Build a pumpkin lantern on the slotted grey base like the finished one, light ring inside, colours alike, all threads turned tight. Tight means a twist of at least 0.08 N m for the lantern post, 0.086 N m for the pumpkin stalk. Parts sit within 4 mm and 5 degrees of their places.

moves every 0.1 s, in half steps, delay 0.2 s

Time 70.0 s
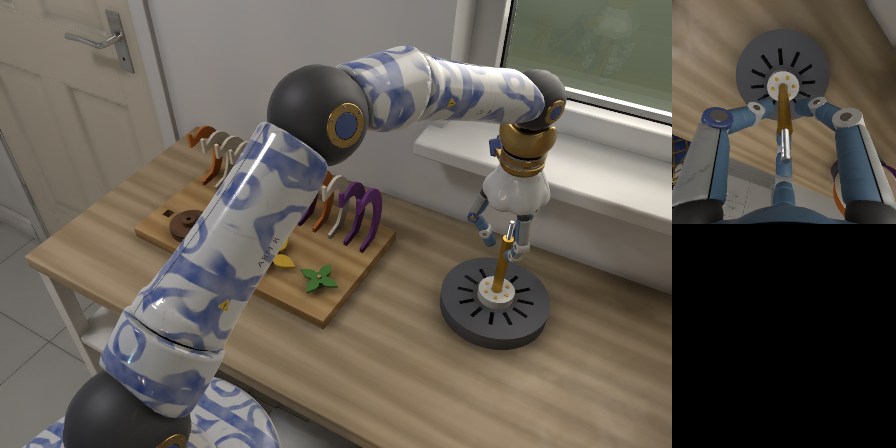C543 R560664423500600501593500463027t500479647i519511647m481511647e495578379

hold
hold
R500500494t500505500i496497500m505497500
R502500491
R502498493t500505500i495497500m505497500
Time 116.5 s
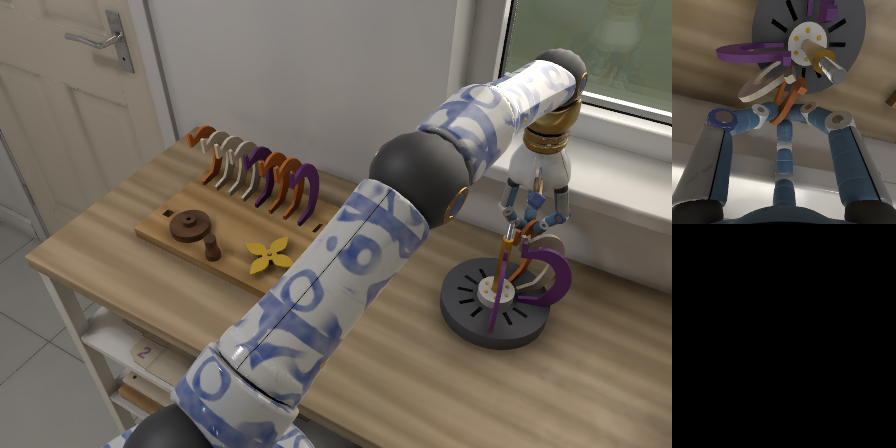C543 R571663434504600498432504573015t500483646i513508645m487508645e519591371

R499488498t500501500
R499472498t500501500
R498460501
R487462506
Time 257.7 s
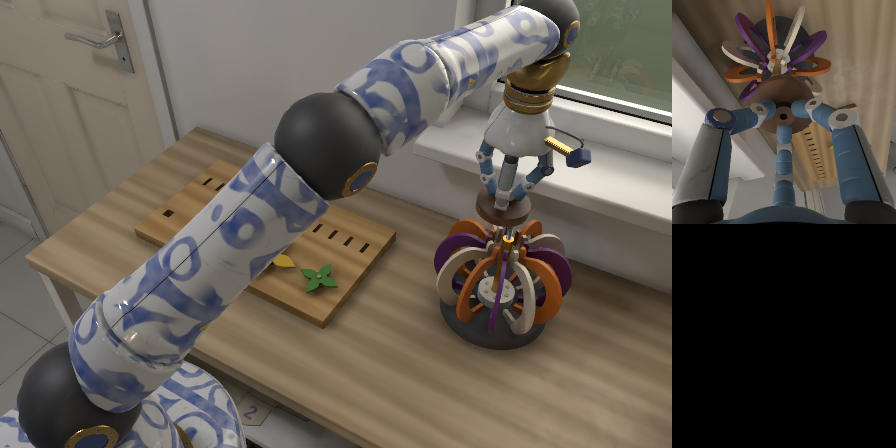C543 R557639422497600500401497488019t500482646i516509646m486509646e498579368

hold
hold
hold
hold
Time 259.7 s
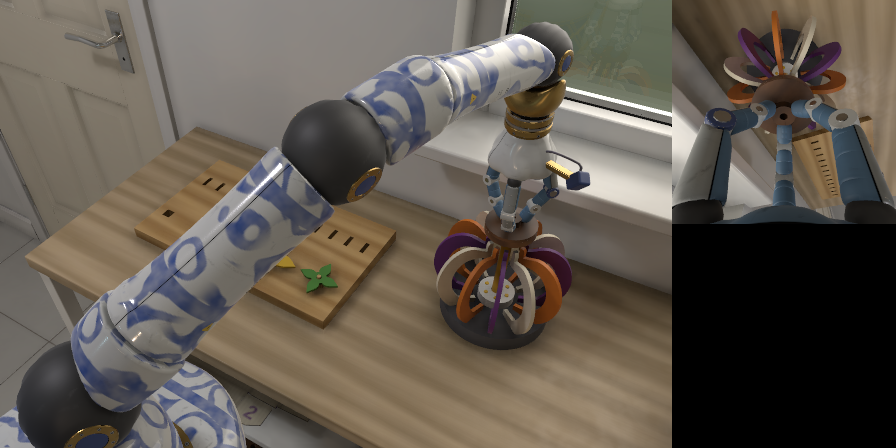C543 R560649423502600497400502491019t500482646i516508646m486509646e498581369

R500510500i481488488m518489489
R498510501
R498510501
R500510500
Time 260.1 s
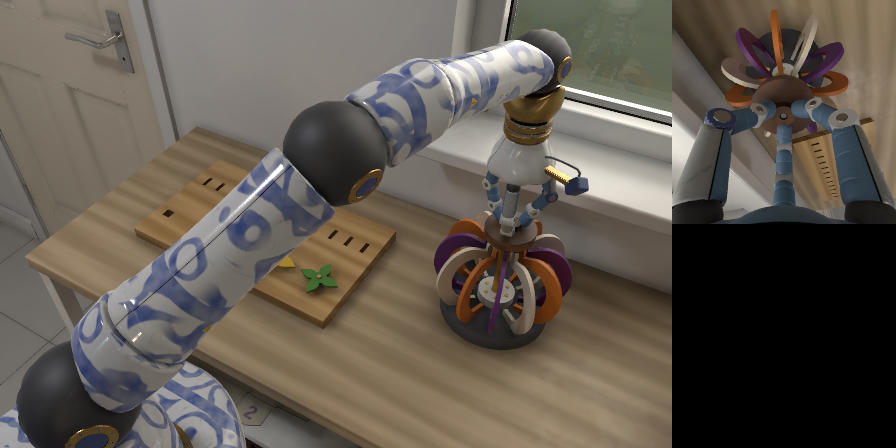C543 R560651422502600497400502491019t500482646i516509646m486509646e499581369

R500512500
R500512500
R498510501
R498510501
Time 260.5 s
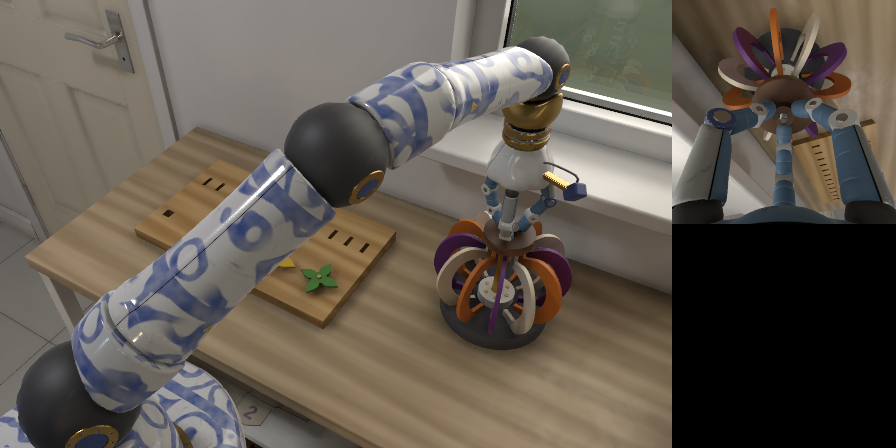C543 R560653422502600497400502491019t500482646i516509646m486508646e499582369

R500510500
R500510500
hold
R500500500
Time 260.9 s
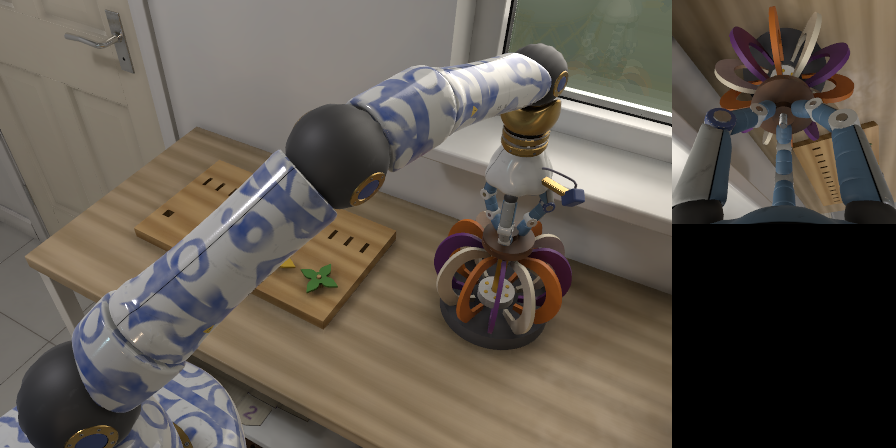C543 R560656422502600497400502491019t500482646i516509646m486508646e499582369

hold
hold
hold
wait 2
Rt500508496i490494495m510495495
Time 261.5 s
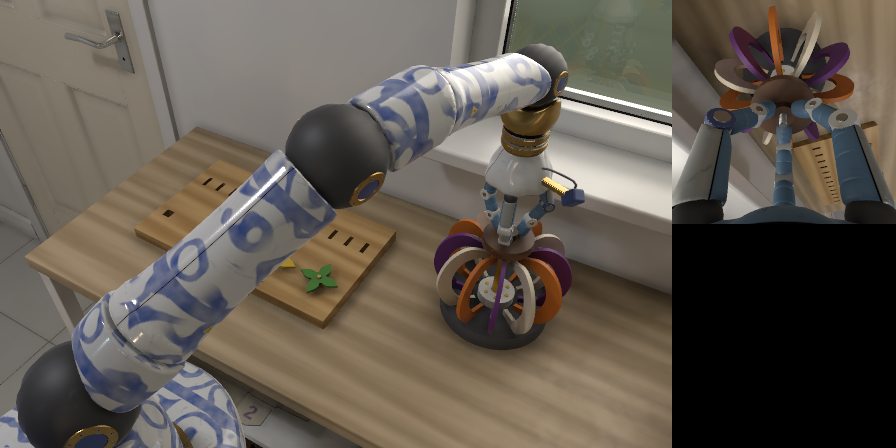C543 R560656422502600497400502491019t500481646i516508646m486508646e499582369

Rt500499500i499500500m501500500
Ri501500500m499500500
Rt500499500i501501500m499501500
Rt500499500i501501500m498501500
R500500500t500498500i502501500m498501500
R500496500t500491500i508505500m491505500
R500488500t500486500i515509500m484509500
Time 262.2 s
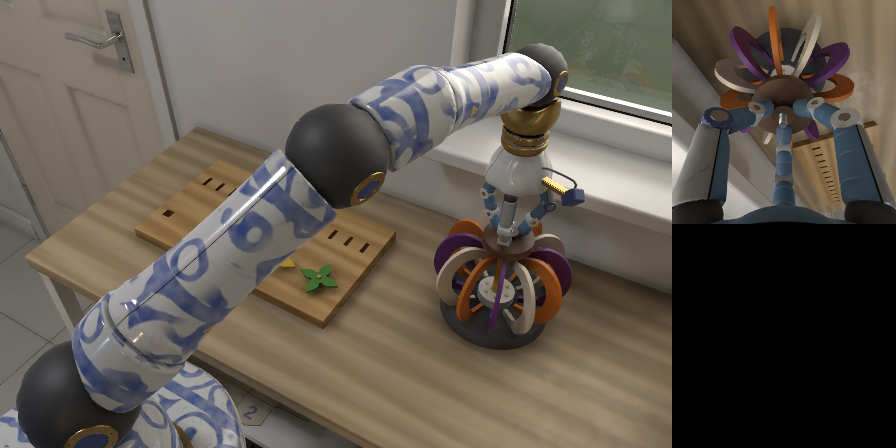C543 R560656422502600497400502491024t500479647i518510647m484509646e499582369

R498472501t500487500m485509500
R497458502i508505500m491505500
R488460503
R475474506500498500500
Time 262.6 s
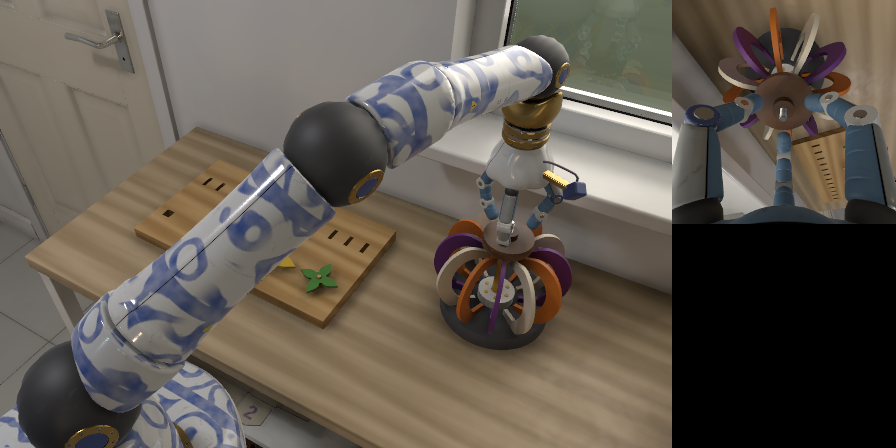C543 R560652423502600497400502491055t500465647i531517647m469517646e499581369

R457496510
R441514515501498502500
R418528520501496502500
R398538526501494502500
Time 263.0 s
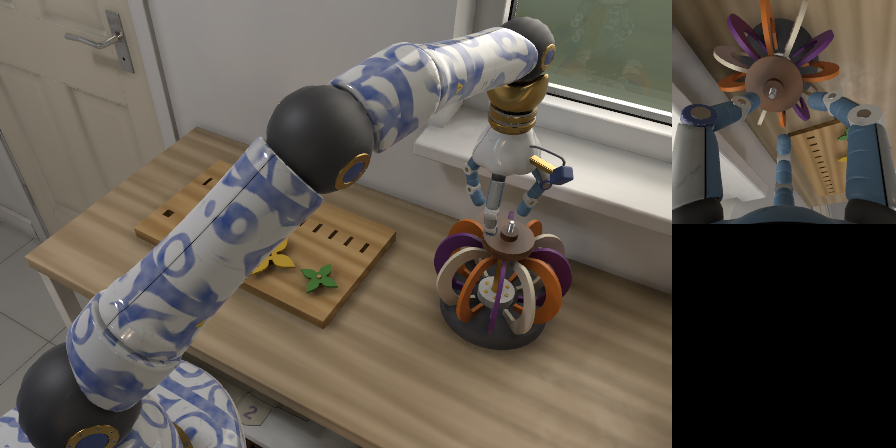C543 R553648424503600498401502490058t500463647i532518647m468518646e495577368

R386542529501494502500
R384542530501494502500
R387542530501496502500
R387542530501496502500
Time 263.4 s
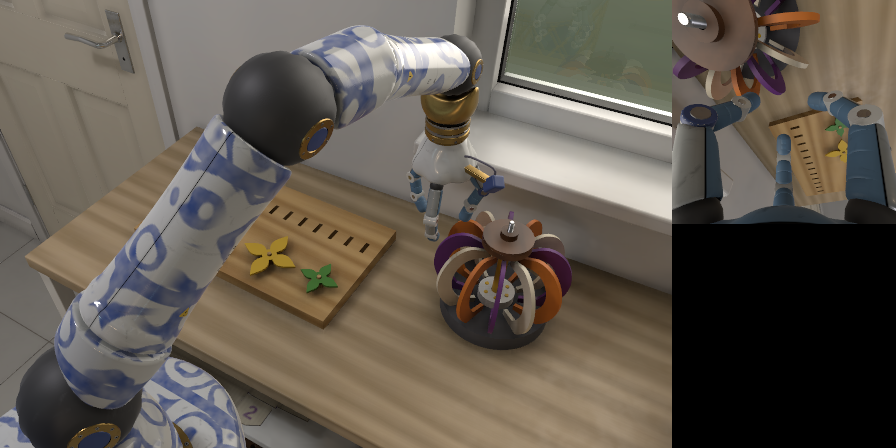C543 R532656429502600498401502486058t500463647i532519647m468518646e487568367

R384542530502494503500
R384540530502494503500
R387540530501494502500
R387542530501494502500
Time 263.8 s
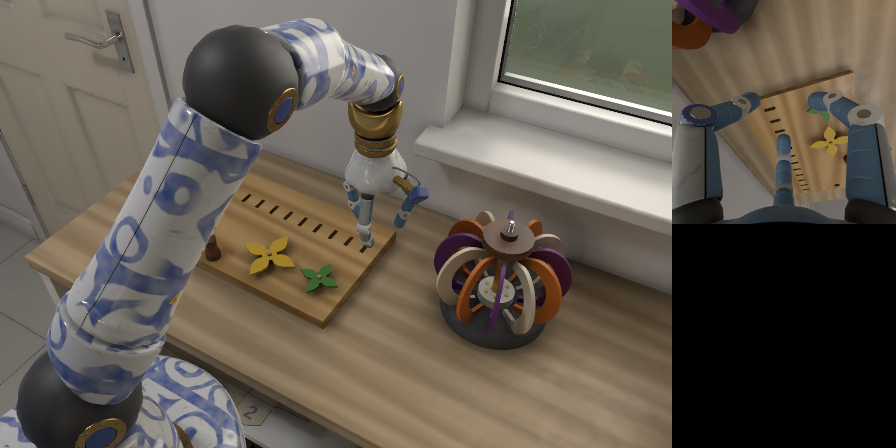C543 R508665435501600499402501482058t500463647i532519647m468518646e479563370

R387542530
R388540528501496502500
R404534524501496502500
R426530520501496502500
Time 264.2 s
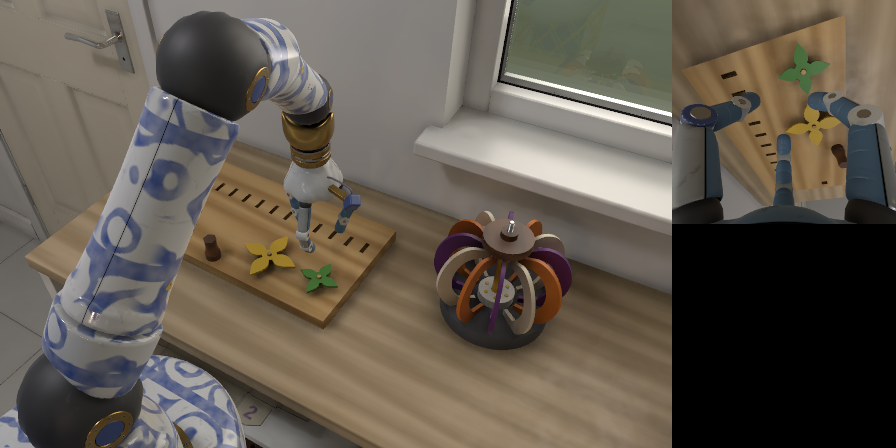C543 R484674441501600499402501479058t500463647i532519647m468518646e472563376

R451530512
R474530507501498502500
R490520504
hold
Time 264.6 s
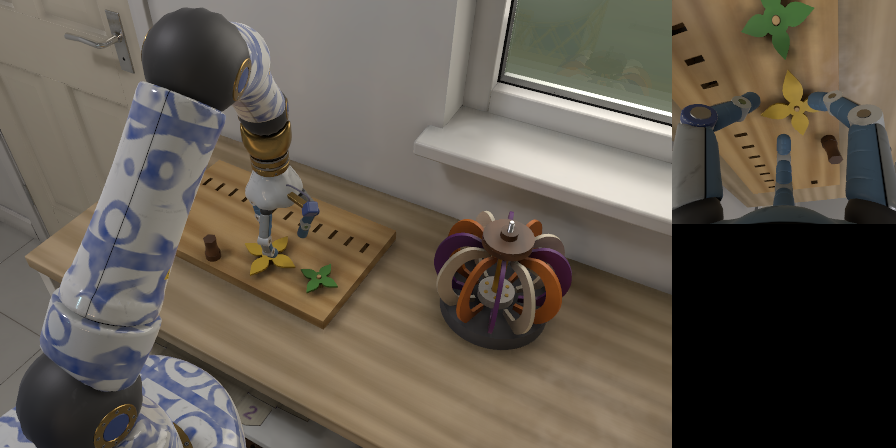C543 R470681445501600500403500477058t500463647i532519647m468518646e468565382

hold
hold
hold
R499512498
R497526499
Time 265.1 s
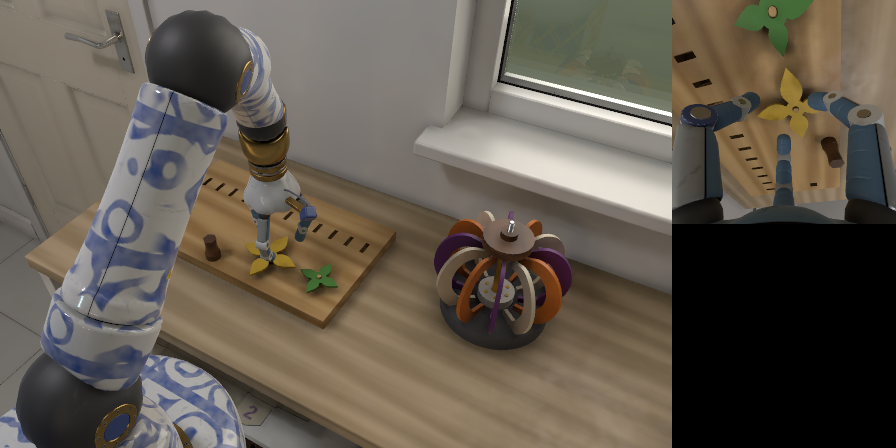C543 R469682445500600500403500476058t500463647i532519647m468518646e468566383

R498532501
R500530500
R500522500
R499516498
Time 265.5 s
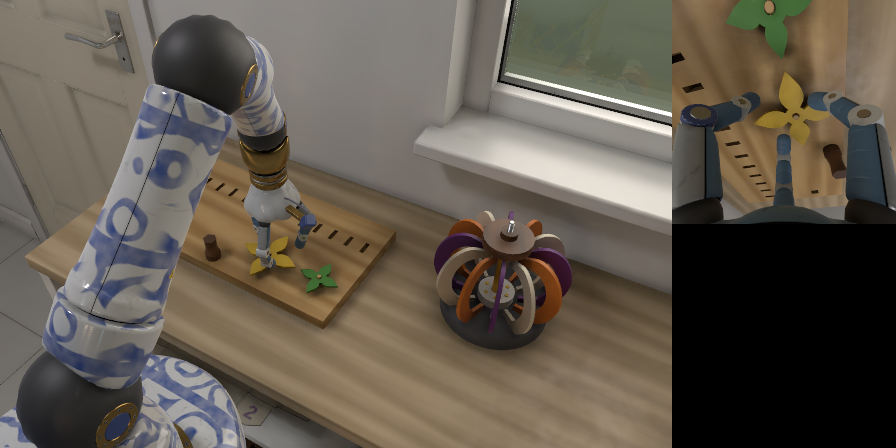C543 R469687445500600500403500476058t500463647i532519647m468518646e468568386

hold
R500502500
hold
R500500500
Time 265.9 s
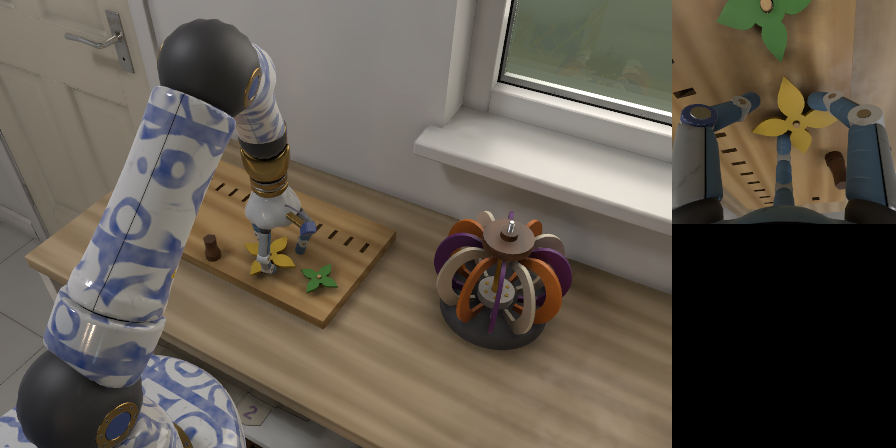C543 R469690445500600500403500476058t500463647i532519647m468518646e469570387

Rt500503500i497499500m502499500
Rt500506500i496497500m504498500
R497500499i496497500
Rt500506500i496497500m504498500
R497500499t500506500i495498500m504498500
R497500499t500506500i495498500
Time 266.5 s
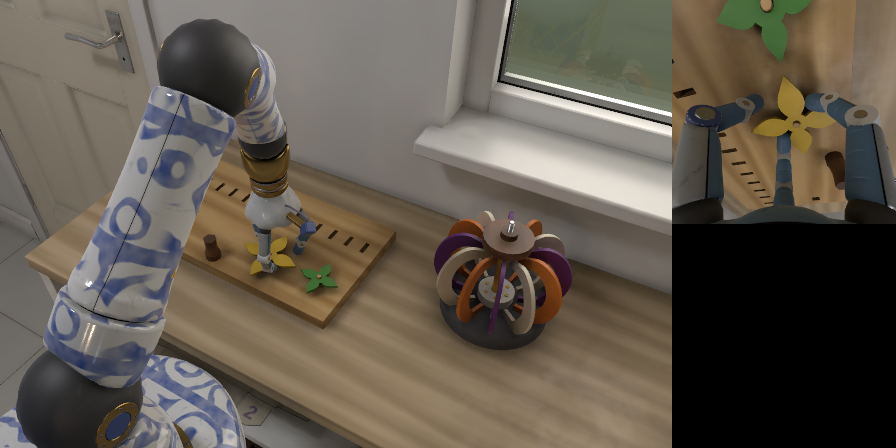C543 R469690445500600500403500476050t500468647i529516647m471517646e469570387

Rt500506500i499500500m500501500
Rt500506500
R500498500500502500500t500505500
Rt500505500m500501500
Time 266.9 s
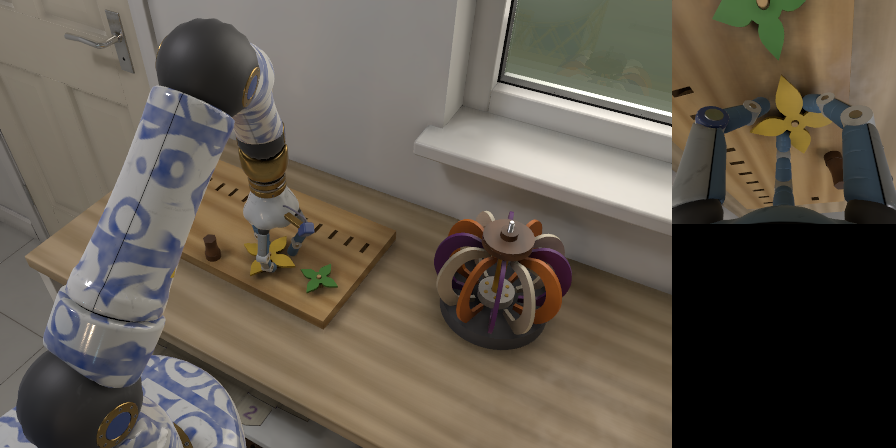C543 R468690445500600500403500476043t500474647i527515647m472515647e468570387

R499500498500500500500t500505500
Rt500505500
Rt500505500
Rt500506500
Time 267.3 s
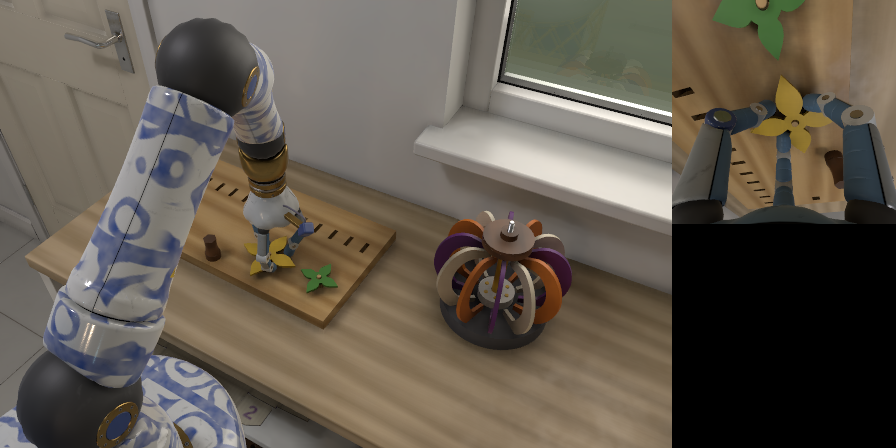C543 R468690445500600500403500477039t500482647i527515647m471516646e468569387

Rt500504500
Rt500503498i494497498m505498499
Rt500506496i489494496m511495497
Rt500508494i485492494m514493495
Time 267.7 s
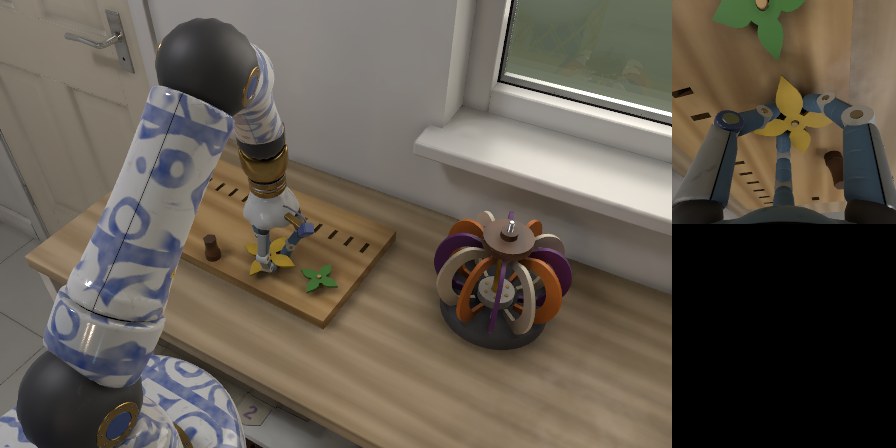C543 R468690445500600500403500477035t500487647i527515647m471516646e468569387

Rt500508496m512495496
Ri487493495m511495496
Rt500504498i492496497m506497498
hold
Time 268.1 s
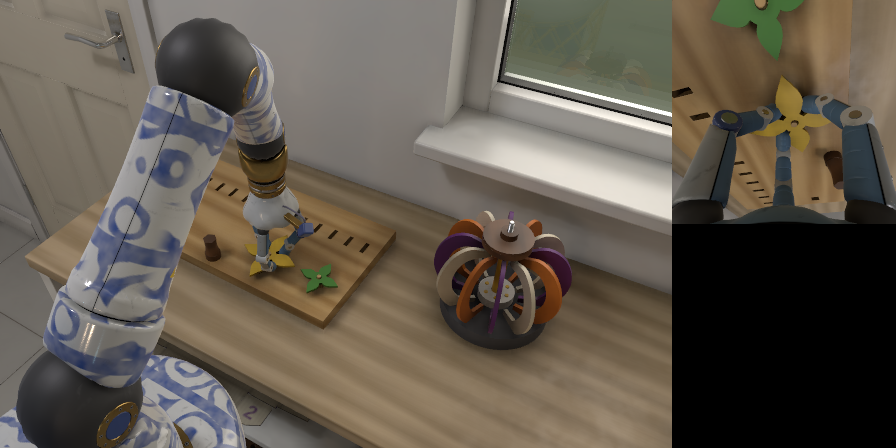C543 R468690445500600500403500477030t500489645i525514646m475514646e468569387

hold
R500476500
R504452500500502500500
R522428493500510500500
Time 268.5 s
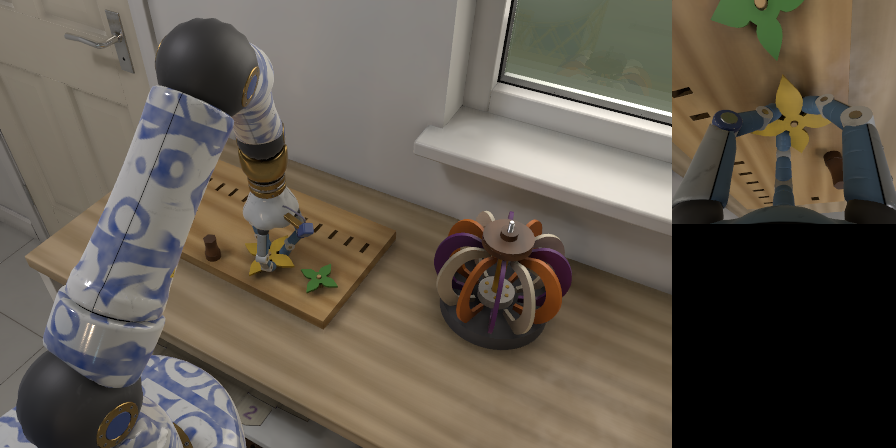C543 R468690445500600500403500477030t500488645i525514646m475514645e468569387

R542416488500518500500
R568420481500526500500
R588436476498532501500t500506497i490494496m508496497
R602452472498538501500t500507497i489493496m509496497
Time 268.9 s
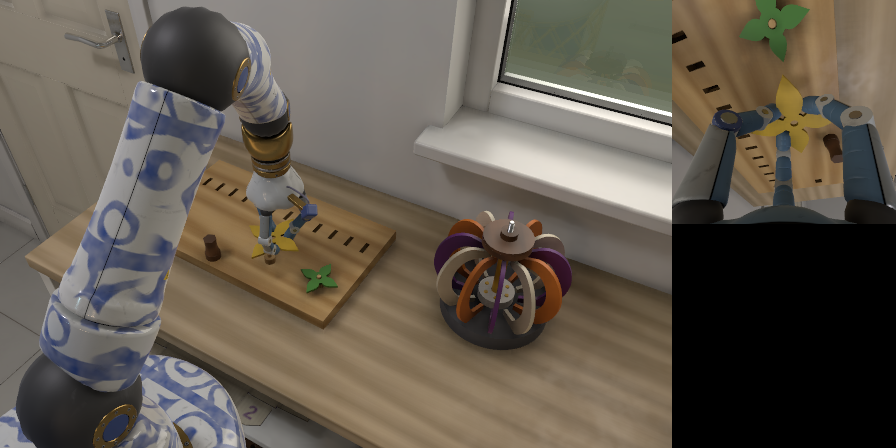C543 R472677444500600500401500483030t500488645i525514646m475514645e468563380

R608460468498542501500i488493496m510495497
R611462466500544500500t500505498i491495497m507497498
R615462466500544500500t500503498i492496497m505498498
R616462468500544500500i493496497
